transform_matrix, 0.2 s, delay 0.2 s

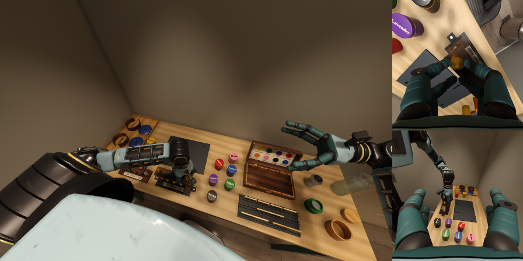R 447 -112 410, -26 96 -12, 95 28 15, 112, tips 19 -66 131, 19 66 131, -19 66 131, -19 -66 131. L 301 195 126, 0 0 -100, -88 47 0, 19, tips 18 16 131, 19 -18 131, -19 -9 128, -19 10 128. Base. Camera 121 37 748, 56 30 -78, 47 -88 0
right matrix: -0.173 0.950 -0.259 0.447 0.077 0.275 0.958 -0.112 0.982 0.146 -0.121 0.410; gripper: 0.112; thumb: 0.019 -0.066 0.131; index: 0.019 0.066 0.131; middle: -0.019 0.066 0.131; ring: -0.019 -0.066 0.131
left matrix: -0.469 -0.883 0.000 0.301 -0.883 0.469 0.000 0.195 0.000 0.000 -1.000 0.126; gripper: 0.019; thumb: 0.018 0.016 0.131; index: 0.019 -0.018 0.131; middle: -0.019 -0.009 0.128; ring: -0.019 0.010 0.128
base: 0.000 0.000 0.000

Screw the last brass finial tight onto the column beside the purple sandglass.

right matrix: -0.173 0.950 -0.259 0.447 0.077 0.276 0.958 -0.113 0.982 0.145 -0.121 0.410
left matrix: -0.996 0.086 0.001 0.311 0.086 0.996 0.000 0.177 -0.001 0.001 -1.000 0.127; gripper: 0.004; thumb: 0.018 0.013 0.130; index: 0.018 -0.012 0.129; middle: -0.019 -0.013 0.130; ring: -0.019 0.014 0.130
